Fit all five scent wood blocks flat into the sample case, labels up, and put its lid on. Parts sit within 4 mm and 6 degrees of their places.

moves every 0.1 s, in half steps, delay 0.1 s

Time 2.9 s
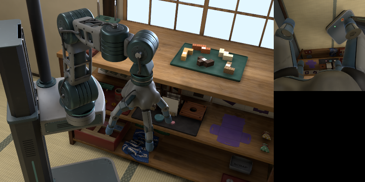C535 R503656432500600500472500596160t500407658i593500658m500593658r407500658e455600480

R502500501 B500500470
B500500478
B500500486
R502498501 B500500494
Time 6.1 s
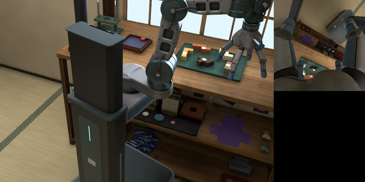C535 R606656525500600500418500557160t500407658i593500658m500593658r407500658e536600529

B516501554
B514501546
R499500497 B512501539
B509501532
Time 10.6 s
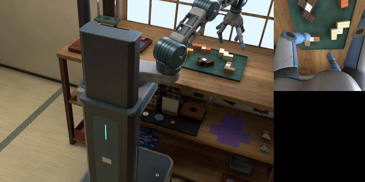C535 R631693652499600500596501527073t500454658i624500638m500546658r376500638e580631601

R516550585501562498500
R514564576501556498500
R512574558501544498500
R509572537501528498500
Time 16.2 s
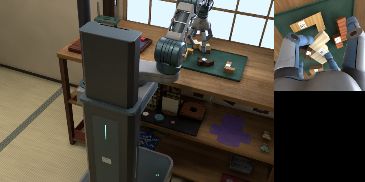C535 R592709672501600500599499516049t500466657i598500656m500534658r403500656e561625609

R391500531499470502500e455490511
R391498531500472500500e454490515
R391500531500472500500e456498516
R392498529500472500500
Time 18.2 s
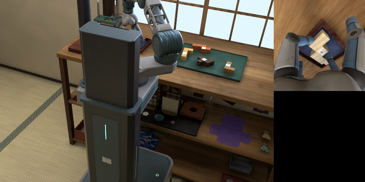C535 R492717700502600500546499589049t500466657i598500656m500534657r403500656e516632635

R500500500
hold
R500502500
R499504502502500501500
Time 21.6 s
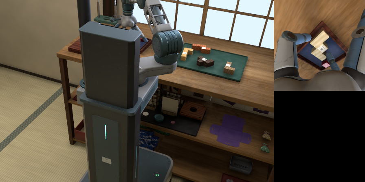C535 R491718699501600501545498590072t500454657i624500638m500545658r376500638e516632635

R566450472500484500500t500489500
R587468462498478499500e547472447
R598486457498474499500e549478448
R601494456497474501500e550478449
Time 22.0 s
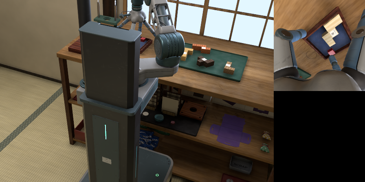C535 R506709693501600502532498595099t500440658i624500638m500559658r376500638e524625626

R601500456497474501500e547484454
R601500456498474499500
R599500455500474500500
R598500457500476500500
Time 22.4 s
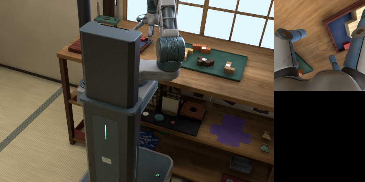C535 R530709682500600502510498599100t500440658i624500638m500559658r376500638e536620613

R601500456498476499500
R601500456498474499500
R601500456498474499500
R601500456498476499500e535502468
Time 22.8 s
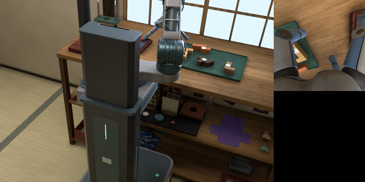C535 R549709674500600501493499600100t500440658i624500638m500559658r376500638e542617607

R601500456498476499500
R599500455498474499500
R600500458500474500500
R600500458500474500500
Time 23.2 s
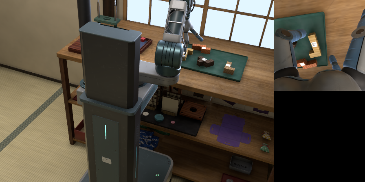C535 R571709664500600501474499597100t500440658i624500638m500559658r376500638e550617600

R601502456498476499500
R598508457498476499500e538516482
R587516462498478499500
R575524466500480500500
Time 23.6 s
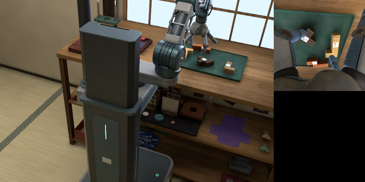C535 R592710655499600500457500590100t500440658i624500638m500559658r376500638e559619596

R550532478501486498500
R528532490
R509520497499498497500
hold
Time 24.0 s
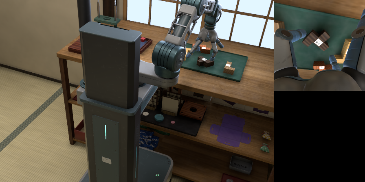C535 R601716651500600500449500586100t500440658i624500638m500559658r376500638e565622595

hold
hold
R501512498
R501524498
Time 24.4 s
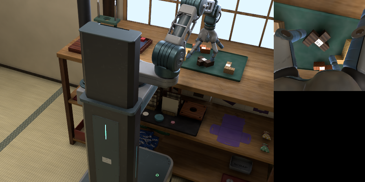C535 R601716651500600500449500586100t500440658i624500638m500559658r376500638e565623596

R501530498
R500528500t500504500m500497500
R500524500i499500501m500493499
R500522500i500500499m500497500
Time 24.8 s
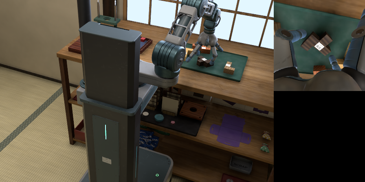C535 R601723651500600500449500586095t500443658i624500638m500557658r376500638e566625597

R500514500t500506499i499500501m500491499r501500501
Rt500501500i501500499m500501500r500500499
Rt500499500
Rt500505500m500495500r499500499
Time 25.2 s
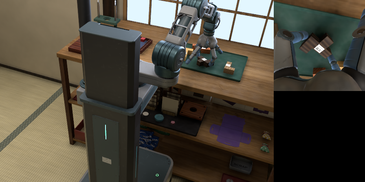C535 R601725651500600500449500586088t500446657i624500638m500553657r377500639e566626598

Rt500505500m500495500
Rt500505500
Rt500505500m500499500
Rt500503499i499500501m500495499r501500501
Rt500509498i497500503m500485497r505500505
Rt500514497i493500506m500475494r507500506
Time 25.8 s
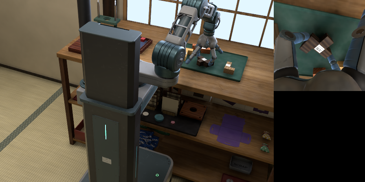C535 R602725651500600500449500586080t500451657i624500638m500550657r376500638e566626598

Rt500516497i493500506m500473493r507500506
R500496500t500517496i493500506m500473493r507500505
R500488500i493500505r507500505
R500476500i493500505r507500505
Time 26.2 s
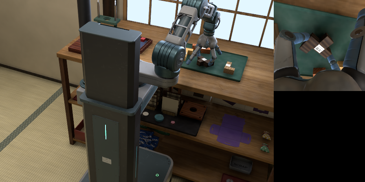C535 R601725651500600500449500586077t500452657i617500644m500548657r383500644e566626598

R500470500i493500505r507500505
R500468500i493500505r507500505
R500480500i493500505r507500504
Ri495500503r506500504
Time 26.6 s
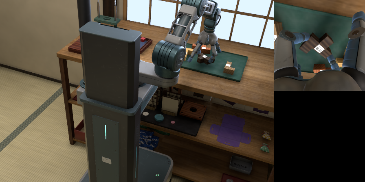C535 R602718651500600500449500586077t500452657i608500651m500548657r392500651e565623596

Ri499500500
Ri502500499r504500502
R499496502i499500500r501500500
R495480504500504500500i497500502e495498497
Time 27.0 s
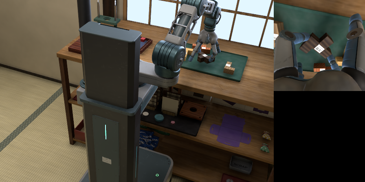C535 R601718651500600500449500586077t500452657i606500652m500548657r397500654e565623596

R487464508500510500500i499500501r502500501e488494492
R466458519500526500500i498500501r503500502
R444460535500542500500i500500499r504500502
R426474547499554502500i502500499r502500501
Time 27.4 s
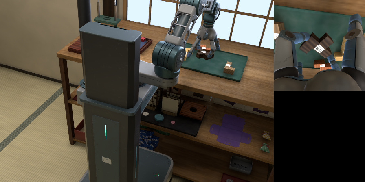C535 R598712653500600500458500591077t500452657i605500653m500548657r399500655e563621596

R420486553499560502500i499500500r500500499
R418496552500562500500i497500502r500500499
R417498553500562500500i499500500r501500500
R417498553500562500500i498500501
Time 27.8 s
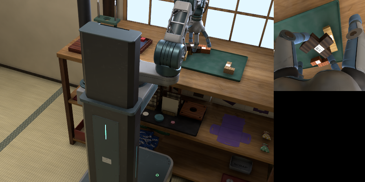C535 R582709664500600500499500600077t500452657i603500653m500548657r401500655e556619601

R417500553500562500500e471510533
R417500553502564501500i497500501m500473492
R418500552502564501500
R417500553502562501500
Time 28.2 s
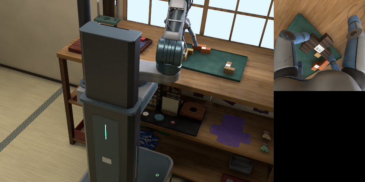C535 R564708675501600500544500590077t500452657i601500654m500548657r402500656e549620608

R417500553500562500500i497500501
R418498552500562500500
R420500553502562501500
R417500553502562501500e468522546
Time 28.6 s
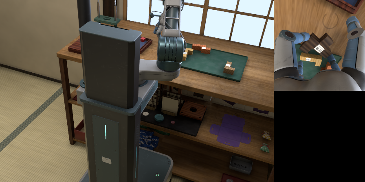C535 R546709686501600499580500560077t500452657i598500655m500548657r402500656e542621618

R417498553502564501500
R417500553500564500500
R418500552500562500500
R418502552502562501500
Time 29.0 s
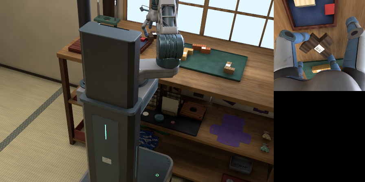C535 R529708697500600499598500517077t500452657i598500655m500548657r402500656e535626628

R418502552502562501500
R425508549502558501500
R434518543500550500500
R454524530500536500500e472528535
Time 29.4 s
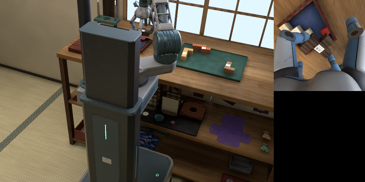C535 R512710708500600499596500473077t500452657i598500655m500548657r402500656e526630639

R472526517502522501500e485524519
R488516507
hold
hold
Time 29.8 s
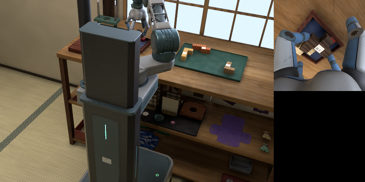C535 R505714713499600499589500455077t500452657i598500655m500548657r402500656e522634645

hold
hold
R500500500
hold
R502502501
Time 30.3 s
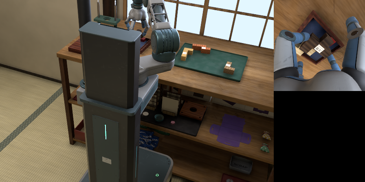C535 R505714713499600500590501455077t500452657i598500655m500548657r402500656e522634644

R502506501
R500512500
R499514497
R502514494
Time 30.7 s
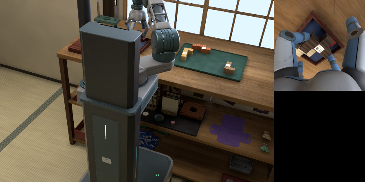C535 R505716713499600500590501455077t500452657i598500655m500548657r402500656e522635645

R502512494
R499512497
R498512499
R500512500
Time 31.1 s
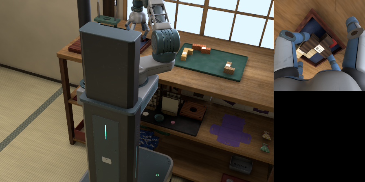C535 R505719712499600500589501455077t500452657i598500655m500548657r402500656e522635645

R500512500
R502512501
R503512499
R503512499
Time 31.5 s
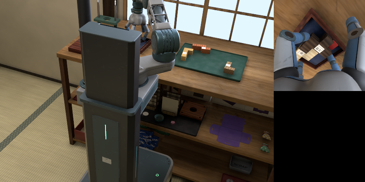C535 R505722712499600500590501455077t500452657i598500655m500548657r402500656e522636645

R501510498
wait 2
Rt500513497m500479495
Rt500504499m500493499
Rt500499500m500501500
Rt500497500m500503500
Rt500495500m500505500
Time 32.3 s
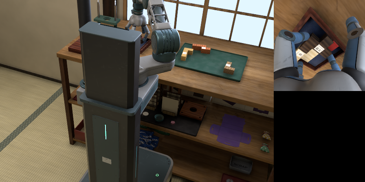C535 R505723712499600500590501455080t500450657i598500655m500550657r402500656e522637645

Rt500493500i512500494m500507500r490500495
Ri518500489r484500491
Ri515500491r481500489
Ri514500490m500501500r484500489
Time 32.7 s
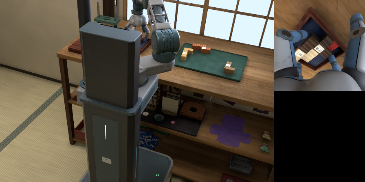C535 R505724712499600500590501455093t500444657i610500649m500556657r392500650e522637645

Ri509500493r488500490
Ri508500494r492500493
Ri506500495
hold
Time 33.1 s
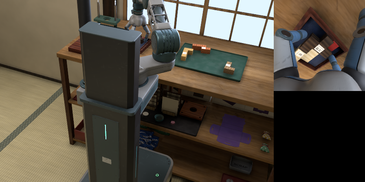C535 R505724712499600500590501455094t500443657i621500641m500556657r377500639e522637645

R500498500
R500480500
R503460499t500506500m500494500
R519442489t500512500m500488500
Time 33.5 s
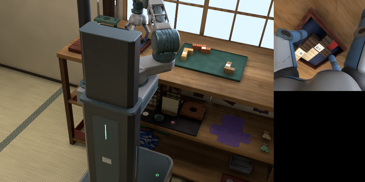C535 R505721712499600500590501455094t500443657i624500638m500556657r376500638e522636645

R540436476t500512500m500488500
R564448461501500498500t500512500m500488500e536468449
R583470450501498498500t500511500m500488500e544470440
R595488443501498498500t500511500m500488500e548476438
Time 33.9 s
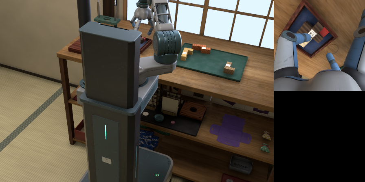C535 R518709705500600501590501456062t500460657i624500638m500541657r376500638e530628634

R597496444501500498500t500501500m500496499
R595498443t500507498i496500504m500488496r504500504
R595500443501500498500t500501500i501500500m500498499r500500499
R596500441t500508498i497500503m500489497r503500503
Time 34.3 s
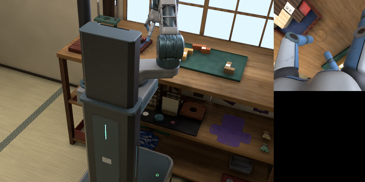C535 R536709694501600502590500456046t500466656i622500640m500532656r377500640e537624625

R596500441503500499500t500501501i502500498m500502502r498500498
R595500443t500503500i500500499m500496500r500500499
R595500443501500498500t500498502i502500498m500504503r498500498e536492449
R595500443t500503499i499500501m500494498r501500501e535500454
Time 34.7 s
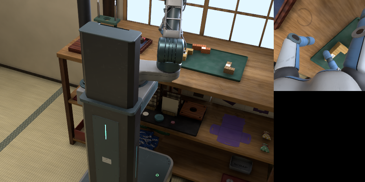C535 R556709682501600504590501456040t500469656i623500639m500529656r377500639e545619613

R595498443501500498500t500499501i501500499m500503501r499500499
R597498444m500503501
R597500444501500498500
R595502443501500498500t500499500
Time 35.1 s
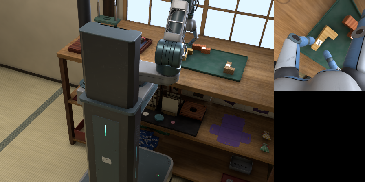C535 R577708670502600505590501457042t500469657i624500638m500530657r376500638e553619603

R593500442501500498500
R595500443503500499500
R597500444504500498500e536512464
R597500444
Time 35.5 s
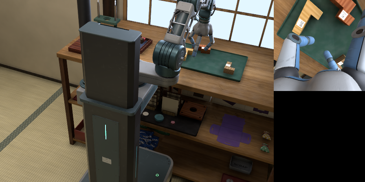C535 R597709657502600507590501457044t500468657i624500638m500532658r376500638e560618595

R596500441
R595502443501500498500
R592506443
R586512449502500497500
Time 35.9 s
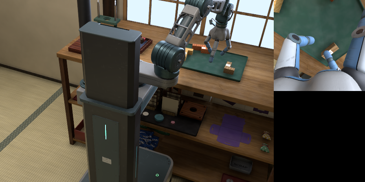C535 R618709645503600508590500457044t500468657i624500638m500532658r376500638e569621589

R575522456e537528484
R551530469
R528532483
R511520495501500498500
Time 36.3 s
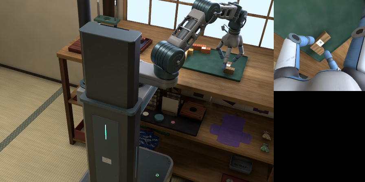C535 R632715636504600509590500457044t500468657i624500638m500532658r376500638e577627586

hold
hold
R499500502
hold
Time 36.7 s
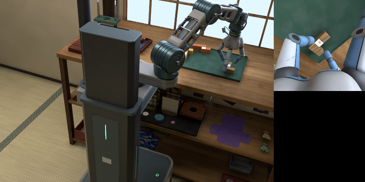C535 R632716636505599509591500457044t500468657i624500638m500532658r376500638e578627586

hold
R500512500
R500524500
R500528500
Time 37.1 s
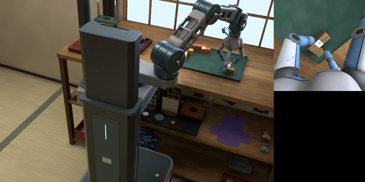C535 R632717636505599509590500457044t500468657i624500638m500532658r376500638e578627586

R499526502t500504500m500496500
R498526499t500504499i499500501m500493498r501500501
R500522500t500503500i499500500m500497500r501500500
R500512500t500505498i499500501m500492497r501500501
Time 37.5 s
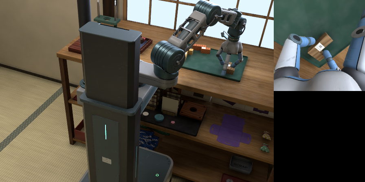C535 R632723636505599509591500457037t500471657i624500638m500528657r376500638e579629587

Rt500499501i501500499m500501501r499500499
Rt500504498i498500502m500492497r502500502
Rt500503501i500500499m500498501r499500499
Rm500499501
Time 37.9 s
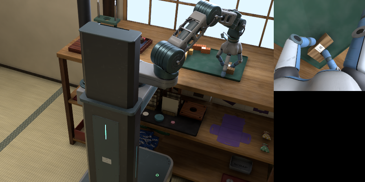C535 R632724636505599509591500457028t500475656i623500639m500522656r377500639e579630587

R500500500t500502500i499500500m500497499r501500501
Rt500508496i497500503m500486494r506500505
Rt500514493i496500504m500478489
Rt500500501i502500499m500500501r499500499
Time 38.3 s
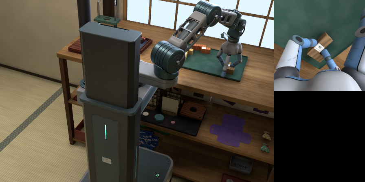C535 R632724636505599509590500457022t500478656i621500640m500520655r379500641e579630587

Rt500505498i498500502m500493497r501500500
Rt500511495i494500505m500484492r506500505
R500498500t500514493m500481489r507500505
R500488500i493500505m500480489r507500505
